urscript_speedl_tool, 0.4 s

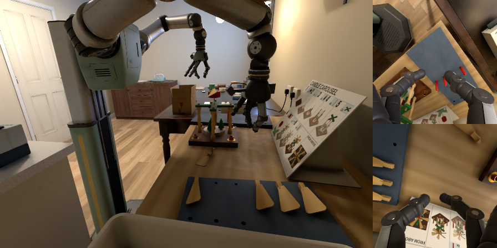R 207 207 577, -3 100 4, -20 -5 98, 15, tips 0 -17 145, 23 102 130, 0 15 147, -23 100 132. L 90 89 1207, 1 100 0, 84 -1 54, 30, tips 0 25 145, 23 -102 129, 0 -23 147, -23 -101 130. Base. Camera 371, -2 32 95, 100 5 0

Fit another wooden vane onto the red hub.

speedl(in_tool([0.026, -0.090, 0.047, -0.02, -0.04, 1.42]), a=5) # right
rq_move(224) # right
set_thumb([0.000, 0.000, 0.000]) # right
set_index([0.000, 0.000, 0.000]) # right
set_middle([0.000, 0.000, 0.000]) # right
set_ring([0.000, 0.000, 0.000]) # right
speedl(in_tool([0.000, 0.000, 0.000, 0.00, 0.00, 0.00]), a=5) # left
rq_move(194) # left
set_thumb([0.000, 0.000, 0.000]) # left
set_index([0.000, 0.000, 0.000]) # left
set_middle([0.000, 0.000, 0.000]) # left
set_ring([0.000, 0.000, 0.000]) # left
set_base([0.000, 0.000, 0.000])
